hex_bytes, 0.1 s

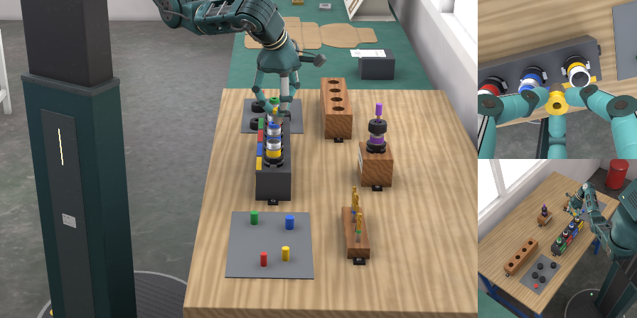R 82 654 1665, 0 100 0, -73 0 -68, 19, tips 0 -19 152, 15 9 152, -15 9 152. Base. Camera 849, 0 42 91, 100 1 0

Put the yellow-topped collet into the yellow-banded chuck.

83A85585E7F57FE83AF83800800800800800800800800800800800800
